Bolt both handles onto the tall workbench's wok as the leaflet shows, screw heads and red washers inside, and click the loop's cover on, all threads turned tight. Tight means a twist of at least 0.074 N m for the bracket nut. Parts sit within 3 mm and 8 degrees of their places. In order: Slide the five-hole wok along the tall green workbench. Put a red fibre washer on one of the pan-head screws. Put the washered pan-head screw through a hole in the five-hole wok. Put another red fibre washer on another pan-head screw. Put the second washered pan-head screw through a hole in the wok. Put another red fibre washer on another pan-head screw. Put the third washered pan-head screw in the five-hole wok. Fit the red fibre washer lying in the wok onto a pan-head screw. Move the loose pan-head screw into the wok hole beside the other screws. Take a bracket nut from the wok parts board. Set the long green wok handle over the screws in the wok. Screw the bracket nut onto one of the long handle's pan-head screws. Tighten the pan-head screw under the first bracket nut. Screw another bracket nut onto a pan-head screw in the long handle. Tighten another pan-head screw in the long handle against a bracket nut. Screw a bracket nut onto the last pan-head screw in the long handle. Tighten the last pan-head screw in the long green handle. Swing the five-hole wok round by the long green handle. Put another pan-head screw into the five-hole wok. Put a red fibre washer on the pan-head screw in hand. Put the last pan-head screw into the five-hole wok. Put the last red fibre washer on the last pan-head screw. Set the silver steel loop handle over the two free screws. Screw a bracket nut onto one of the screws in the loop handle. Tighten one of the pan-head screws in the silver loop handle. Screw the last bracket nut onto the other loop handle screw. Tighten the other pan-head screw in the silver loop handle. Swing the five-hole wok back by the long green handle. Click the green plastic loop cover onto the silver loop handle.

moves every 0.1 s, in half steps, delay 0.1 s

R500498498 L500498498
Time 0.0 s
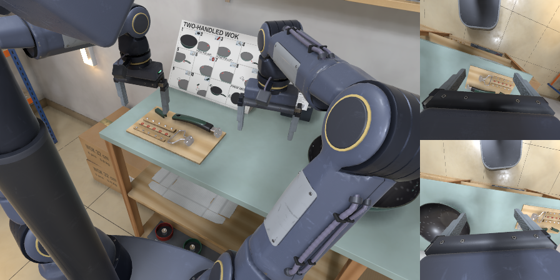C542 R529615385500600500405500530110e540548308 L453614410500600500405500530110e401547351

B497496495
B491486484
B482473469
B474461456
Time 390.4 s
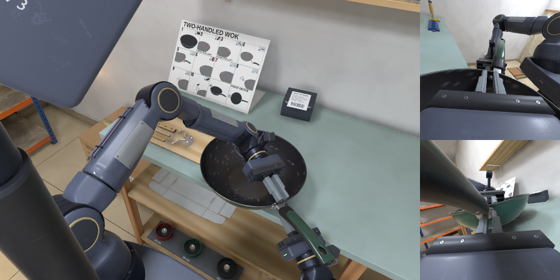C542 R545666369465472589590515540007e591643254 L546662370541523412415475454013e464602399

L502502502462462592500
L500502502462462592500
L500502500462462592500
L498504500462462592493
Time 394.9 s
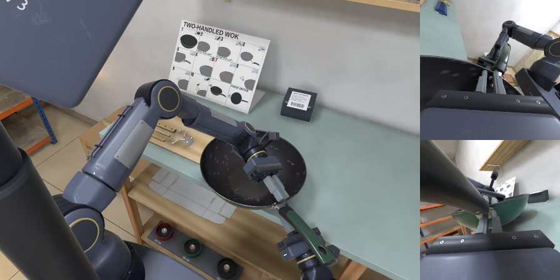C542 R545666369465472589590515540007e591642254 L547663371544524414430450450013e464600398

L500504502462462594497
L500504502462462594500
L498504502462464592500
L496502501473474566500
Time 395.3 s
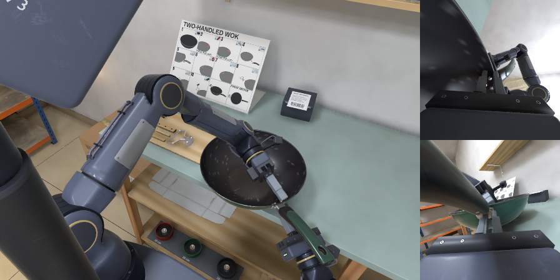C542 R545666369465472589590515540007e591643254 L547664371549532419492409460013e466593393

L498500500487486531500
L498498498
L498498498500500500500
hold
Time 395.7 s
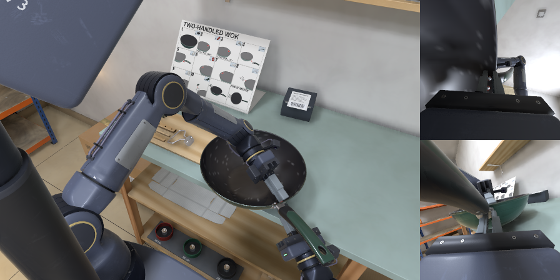C542 R545666369465472589590515540007e591643254 L547664371549535420516406469010e468590391

hold
L497498496
hold
L497500494
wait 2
L497498496498500500496
hold
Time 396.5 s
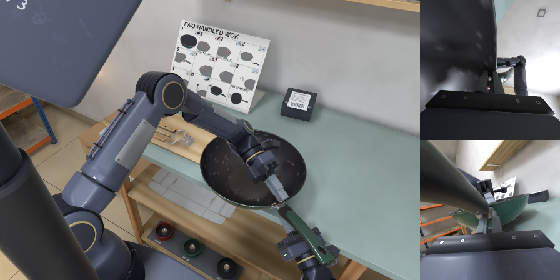C542 R545666369465472589590515540007e591642254 L547664371549535420515406468010e468590391

hold
hold
L499498494503504493500
L499496494516516463500
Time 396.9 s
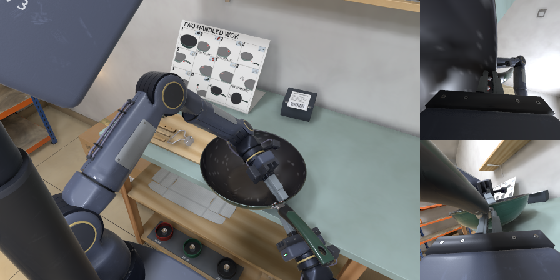C542 R545666369465472589590515540007e591642254 L547664371549535420516406469008e468590391

L497494492530530428500
L497494492536536408500
L495496493538538406500
L495496493538538408500
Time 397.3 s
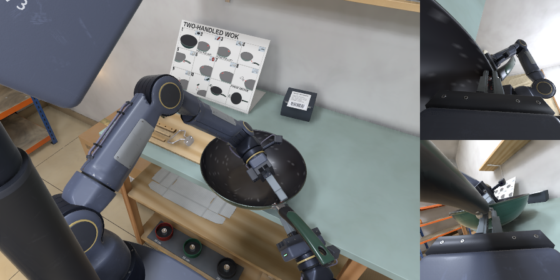C542 R545667369465472589590515540007e591642254 L547663371548527417464420452008e465594394

L495498495540538405500
L493500495542538403500
L493502495540536405500
L493502495540538403500
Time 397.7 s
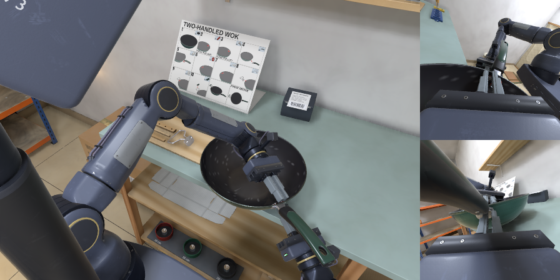C542 R545667369465472589590515540007e591642254 L546662370541522411414477454008e464601399

L495504497537534412500
L498504498524522443500
hold
L500502500503500495500
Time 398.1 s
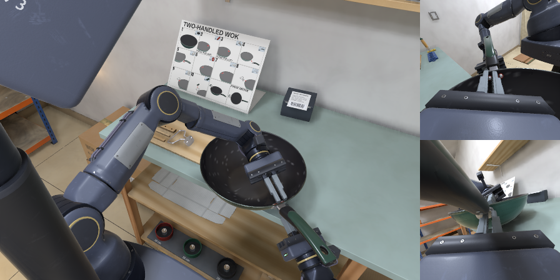C542 R546667369466472590591515540007e591642254 L545662369533522408408529474008e463607400

hold
L500502500502498500505
hold
hold
hold
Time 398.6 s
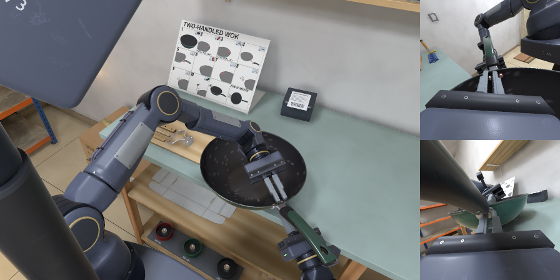C542 R545667369465472590591515540007e591643254 L545662370534522408408530474014e463607401

L500500498497496505500
L500498500484484537500
L502498502472472570500
L503500504464464592500
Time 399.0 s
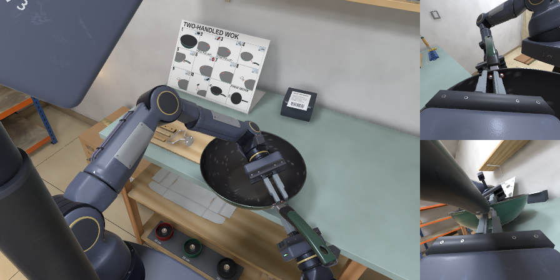C542 R545667369465472589590515540007e591643254 L546662370535521409407521469013e463606400

L503500504462462594500
L503500504462462594500
L502500502460462595500
L500502502462462592500
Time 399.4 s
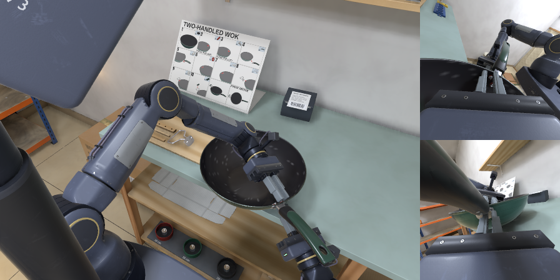C542 R545666369465472589590515540007e591643254 L547663371544524413428452450013e464600398

L498504502462462592496
L498504502462462592500
L498504502465466588500
L498502500478478557500
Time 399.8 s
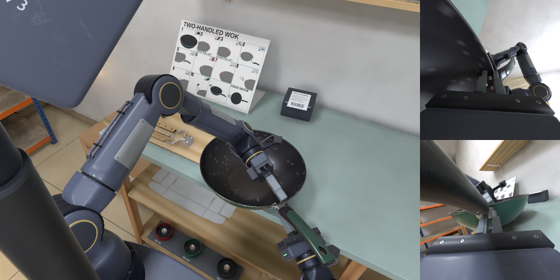C542 R545666369465472589590515540007e591643254 L547663371549531418488410459009e466593393

L498500500490490522500
L498498498498498502500
hold
hold
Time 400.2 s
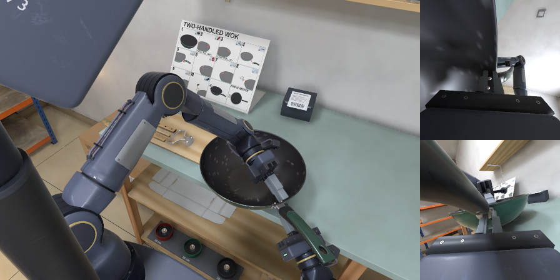C542 R545666369465472589590515540007e591643254 L547664371549535420516406469009e468590391

hold
hold
L497498496
L499498494
hold
hold
L499498496500500500497
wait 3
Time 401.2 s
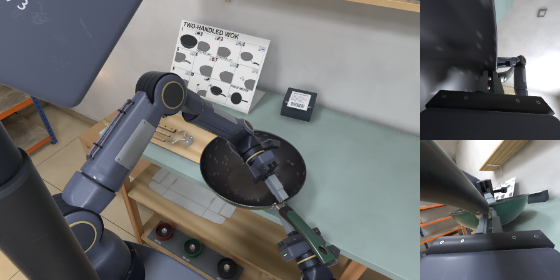C542 R545666369465472589590515540007e591642254 L547664371549535420516407468009e468590391

hold
hold
L497498494501502494500
L497496494514516463500
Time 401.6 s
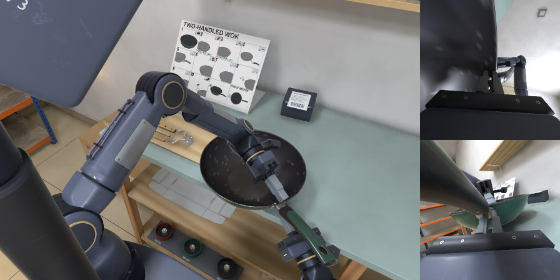C542 R545666369465472589590515540007e591642254 L547664371549535420515407468008e468590391

L497494494528530428500
L497492494536536408500
L497494492540538403500
L495496493540538405500
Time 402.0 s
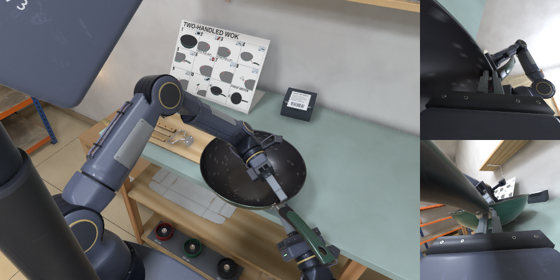C542 R545666369465472589590515540007e591642254 L547663371548528417464420452008e465594395

L495498495538538406500
L495498495540538403500
L495500495540536405500
L493502495540536405500
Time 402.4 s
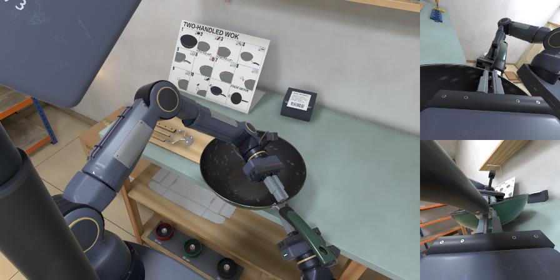C542 R545667369465472589590515540007e591642254 L546662370541522411414477455008e463602399

L493502497537534412500
L498502498524522443500
hold
L500502500
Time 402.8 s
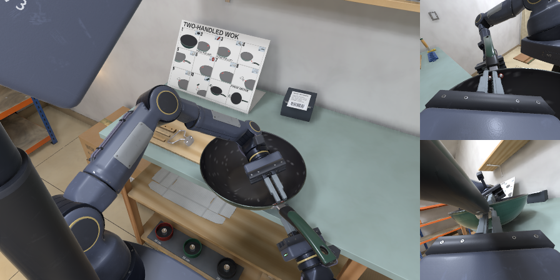C542 R546667369466472590591515540007e591643254 L545662369533522408408530474008e463607401

hold
L500502500500498500505
hold
hold
hold
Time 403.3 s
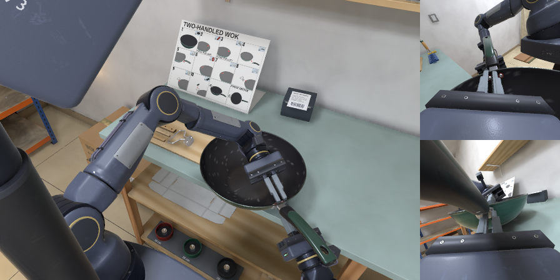C542 R546667369466472590591515539007e591643254 L545662369533522408408531474008e463607401

hold
hold
L498500498499496508500
L500500500487484539500
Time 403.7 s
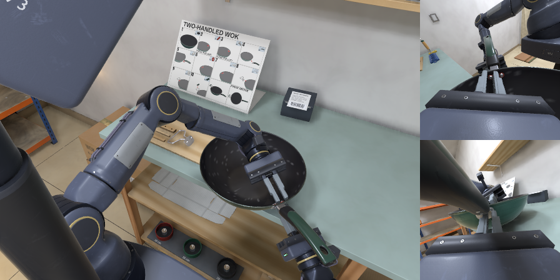C542 R545666369465472589590515540007e591643254 L545662370534522409409531473013e463607401

L502498502470472570500
L503500504461464590500
L503500504460462595500
L503500504462462594500
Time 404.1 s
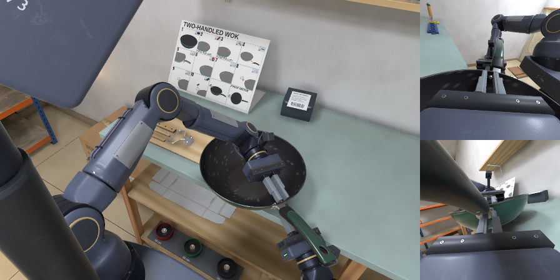C542 R545666369465472589590515540007e591643254 L546662370541522411414478455013e463604400

L503500504462462594500
L502502502462462594500
L500504502462462592497
L498504502460462595500
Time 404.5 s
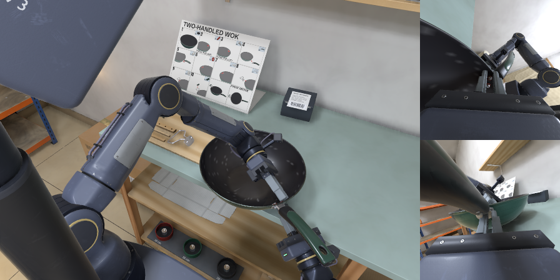C542 R545666369465472589590515540007e591643254 L547663371548528417462421452013e465596396

L496504503463464588500
L498502500476476557500
hold
L498498498499500504500
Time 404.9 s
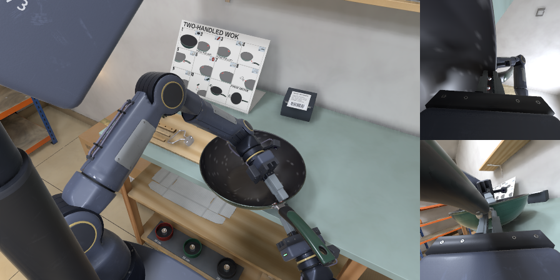C542 R545666369465472589590515540007e591643254 L547664371549534420515406469010e467591391

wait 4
L497500496
hold
hold
hold
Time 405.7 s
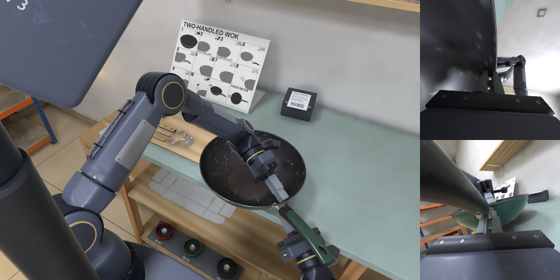C542 R545666369465472589590515540007e591642254 L547664371549535420516406469010e468590391

L497500496500500500496
hold
hold
hold
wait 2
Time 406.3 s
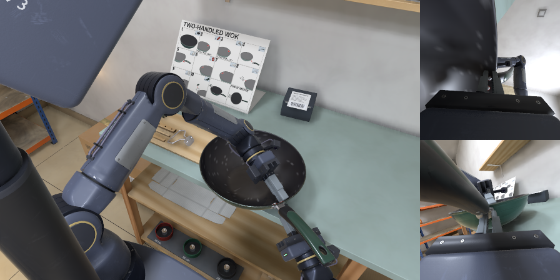C542 R545666369465472589590515540007e591642254 L547664371549535420516406469008e468590391

L497498496503502493500
L497496494516516463500
L497494494530530428500
L497494492537536410500
L495496493538538406500
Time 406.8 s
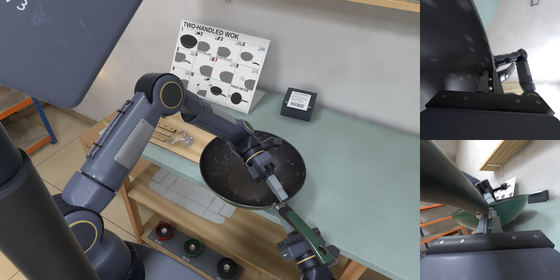C542 R545666369465472589590515540007e591642254 L547663371549531419489410459008e466593393

L495496493540538403500
L493498495540538403500
L493500495540538403500
L493502495540538405500
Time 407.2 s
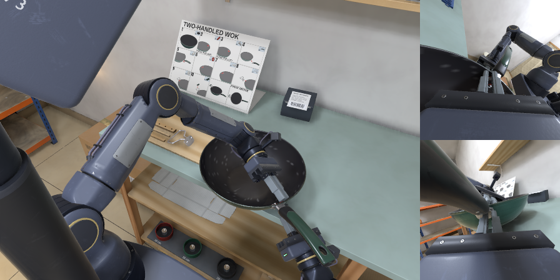C542 R545667369465472589590515540007e591642254 L547662370544523413428452450008e463600398

L493504497542538403500
L493504497539534412500
L496504499526522440500
L500504500
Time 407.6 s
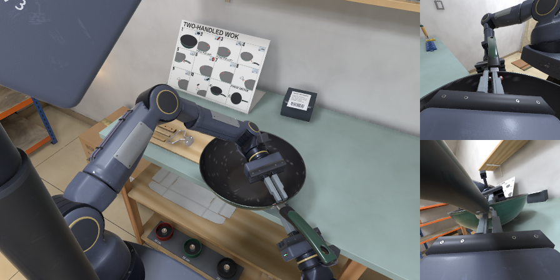C542 R545667369465472590591515540007e591642254 L545662369535522409407520469008e463606401

hold
hold
L500504500502498500506
hold
hold
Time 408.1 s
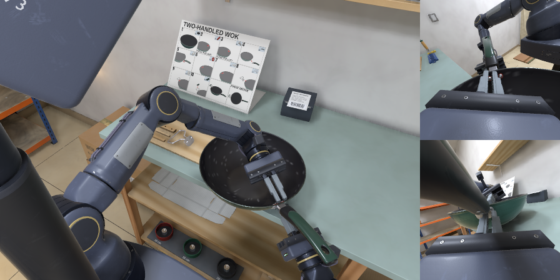C542 R546667369466472590591515539007e591643254 L545662369533522408408530474008e463607401

hold
R494496501
hold
L500500500493492519500
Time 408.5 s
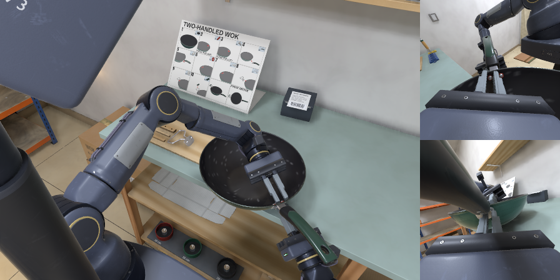C542 R545667369465472590591515540007e591643254 L545662369534522408408530474014e463607401

L501500504478478557500
L503500506467466585500
L503502504462462594500
L502500502462462592500
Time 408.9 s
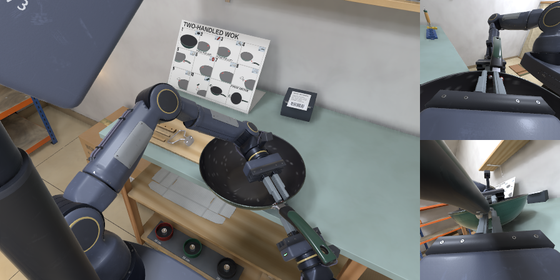C542 R545666369465472589590515540007e591643254 L546662370540522411411486457014e463605400

L502502502462460594500
L503504504462462594500
L501502504462462594500
L500504502462462594496
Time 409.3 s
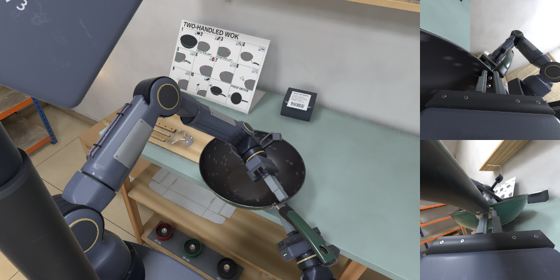C542 R545666369465472589590515540007e591643254 L547663371547527416454426451014e464597397

L498504500460462595500
L498504500468470573500
L496500501485484539500
hold
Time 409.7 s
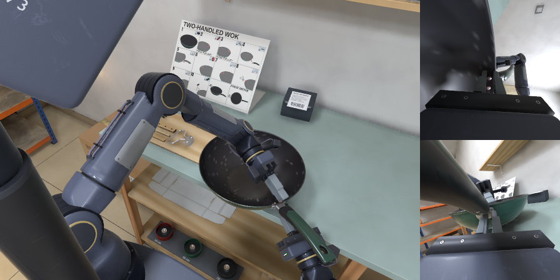C542 R545666369465472589590515540007e591643254 L547664371549534420514406468012e467591392

hold
L498498498
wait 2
L499498496
L499500494
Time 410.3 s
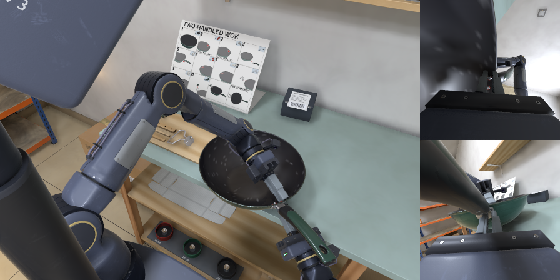C542 R545666369465472589590515540007e591643254 L547664371549535420516406468010e467590391

R496496503 L501500492
R493494507 L502502487
L501502486
R493494507 L501502486498500500496
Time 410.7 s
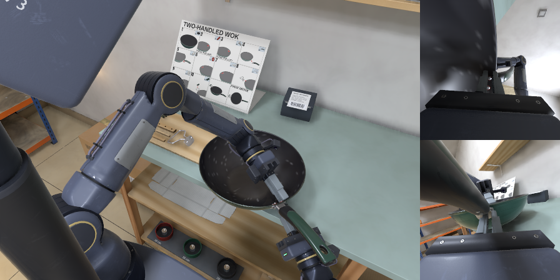C542 R545666369465472589590515540007e591643254 L547664371549536420516407468010e467590391

hold
hold
hold
L501502486500502498504
hold
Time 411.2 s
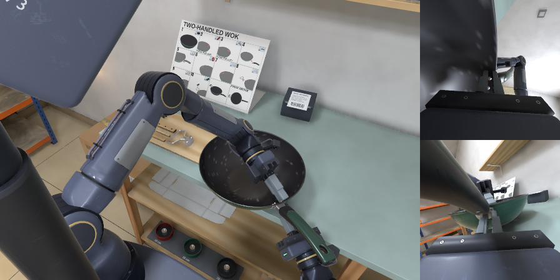C542 R545666369465472589590515540007e591643254 L547664371549535420516406468009e467590391

L501502486501504494500
L501500486514516463500e503514506
L501498486528530430500
L499496484536538408500
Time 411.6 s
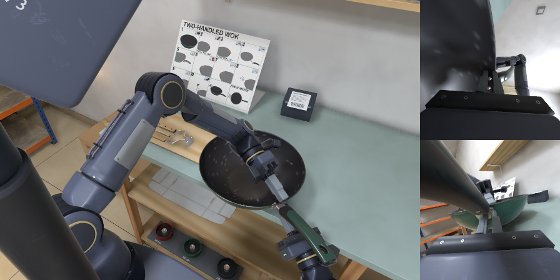C542 R545666369465472589590515540007e591643254 L547664371549534420506407464009e467591392

L499498484538538406500
L499500484538538406500
L497500484540538403500
L498502486540538403500
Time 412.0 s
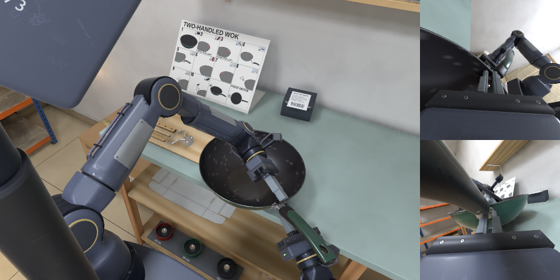C542 R545667369465472589590515540007e591643254 L547663370546525415441437450009e465597396

R493492507 L498502486539538402500
L498504486540538403500
L498506488537536410500
L500506488524524441500
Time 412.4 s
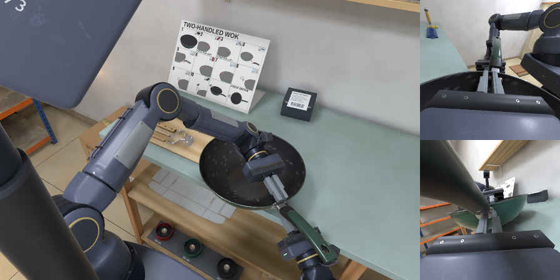C542 R545667369465472590591515540007e591643254 L546662370538522410408502462009e463604400

L502506489510510476500
hold
L502504489502500498500
hold
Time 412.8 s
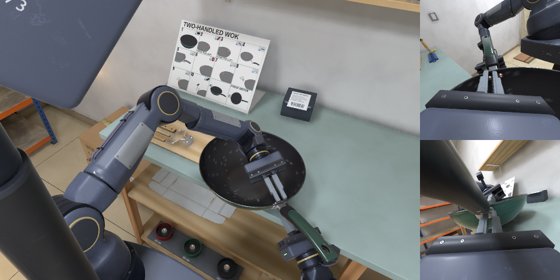C542 R546667369466472590591515539007e591643254 L545662370533522408408530474008e464607400

hold
hold
R492494501 L502504489500500500510
R492494499 L503504491497496507505
R494494499 L504502497484484537500
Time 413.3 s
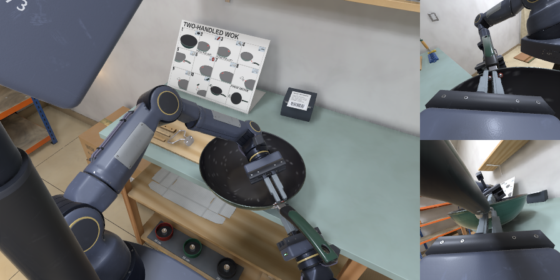C542 R546667369466472590591515540007e591643254 L545662369534522408408530474008e464607400

L503498506472470570500
L505498505463464590500
R494496501 L503500506462462592500
L503502504462462592500
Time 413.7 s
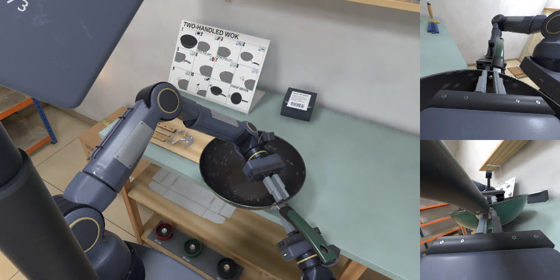C542 R545666369465472589590515540007e591642254 L546662370541522411414477455013e464603399

L502502502462462594500
L500502502462462594500
L500502502462462594496
L498504502462462594500
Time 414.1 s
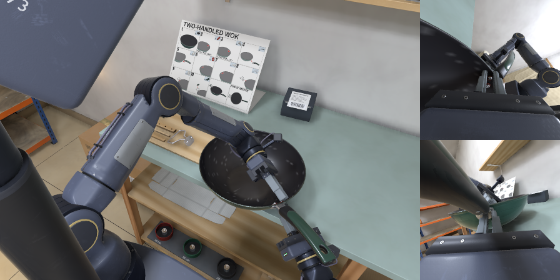C542 R545666369465472589590515540007e591643254 L547663371548528417462421452013e465596396

L498504502463464588500
L496502501477478555500
L496500499490492522500
hold
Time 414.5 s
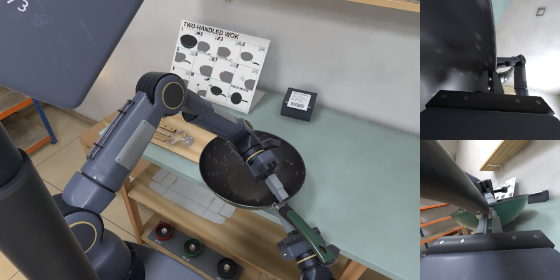C542 R545666369465472589590515540007e591643254 L547664372549535420515406468009e468590391

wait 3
L498498498
L499500496
R497496505 L501500492
R495494507 L500502488
R493494507 L500502488500500500500
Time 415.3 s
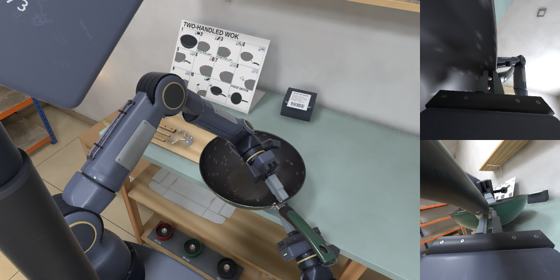C542 R545666369465472589590515540007e591643254 L547664371549535420515406468009e468590391

L499502486500500500497
hold
hold
hold
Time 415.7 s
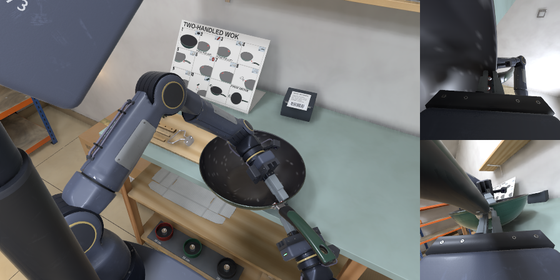C542 R545666369465472589590515540007e591643254 L547664371549535421516407468009e468590391

hold
hold
L500500488501504494500
L499498486514516463500
L499496486528530430500
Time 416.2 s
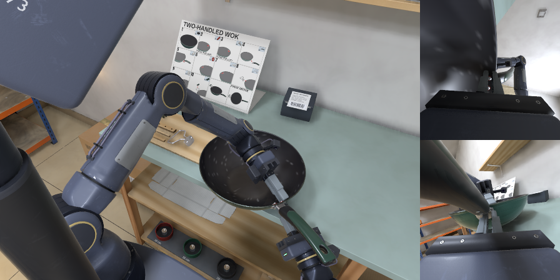C542 R545666369465472589590515540007e591643254 L547664371549535420514406468008e468590391

L499496484537538410500
L499498484540540403500
L497500484538538404500
L498500486540538405500
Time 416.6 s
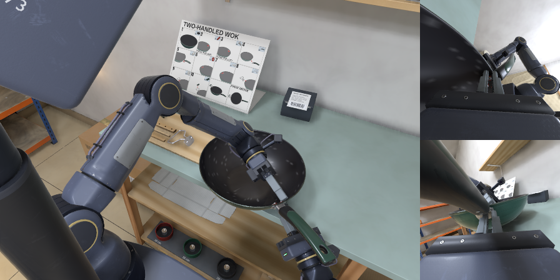C542 R545666369465472589590515540007e591643254 L547663371548527416456425451008e465596396

L498502486540538405500
R493492507 L498502486540538405500
L496504487540540403500
L496506489537536410500
